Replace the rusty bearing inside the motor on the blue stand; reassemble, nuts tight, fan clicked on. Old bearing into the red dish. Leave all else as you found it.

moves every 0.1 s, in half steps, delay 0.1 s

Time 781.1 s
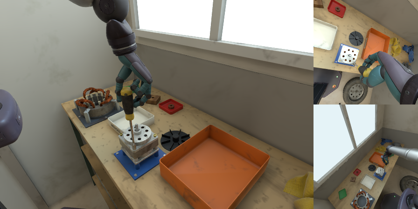C531 R477561361456588484587547519032t514524624i524570625m506571625r490543556l478542551e401456361

R494500484499664502500
R492500488499664502500
R491500487501664503500
R489498491501662503500
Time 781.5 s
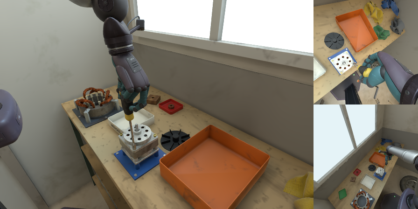C531 R477561360459588523571546447032t514524624i524570625m506571625r490543556l478542551e401457368

R485498493501662503500
R485500495501662503500
R483498499502664501500
R484498501502664501500
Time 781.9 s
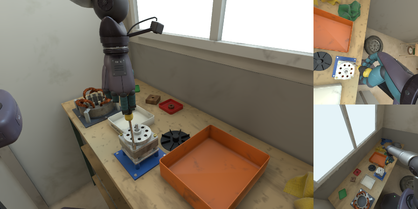C531 R476561360489588546508547412032t514524624i524570625m506571625r490543556l478542551e401458375

R485500504502664501500
R488498508502662501500
R490500507503648499500
R492500507503626499500
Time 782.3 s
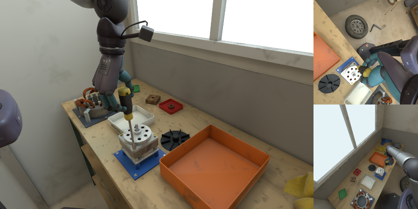C531 R476561360527589538439546436032t514524624i524570625m506571625r490543556l478542551e401460381

R496500505503590499500
hold
hold
hold
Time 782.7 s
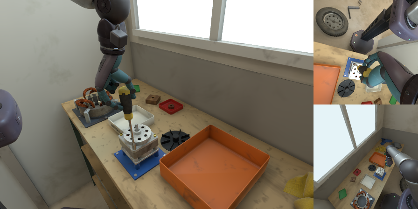C531 R475561360542589518414546478032t514524624i524570625m506571625r490543556l478542551e402462384

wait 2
Rt503523494i498486497m500485495
Rt501510498i499494499m500493498
Rt500499500i500501500m500501500
Rt500498500i500502500m500503500
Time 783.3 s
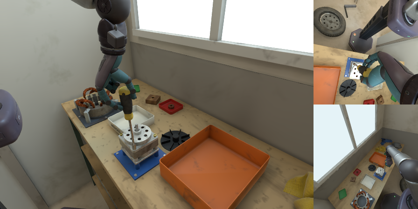C531 R476561360543589517413546481033t514523624i524570626m506571625r490543556l478542551e402462384

Rt500496500i500504500m500505500
Ri500504500m500505500
R496498498t500497500m500503500
Ri500502500m500501500r500499504l500498503
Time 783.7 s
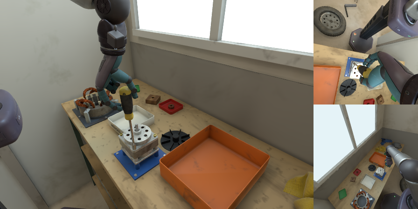C531 R476561360544588517413546481041t514520624i524575626m506576625r490543556l478542551e402462384

Rt501498500l500499503
R499496497497484501500r500498507l501498506
R502492495496458505500l501499503
R505488494494420508500r500500504
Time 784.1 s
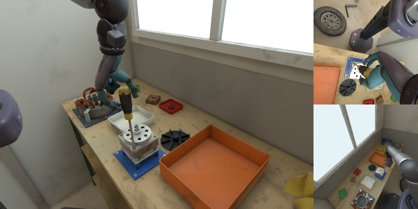C531 R476560360543588518414546478044t515518624i524576626m506577625r490541561l478540555e402462384

R508484493493386510500r500500502l500500502
R508486493491362509500r500500502
R510488493488348508500
R509492495487344505500r500500502l500500502
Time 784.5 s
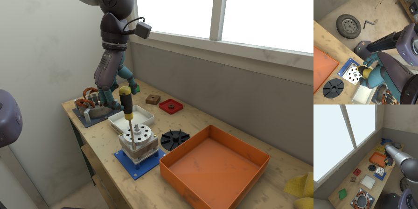C531 R476559360524591534438541433044t515517624i524576626m506577625r490541565l478540558e402461382

R509494500486342502500
R508496501487342500500
R507498503486340496500l501499501
R505498504487340494500
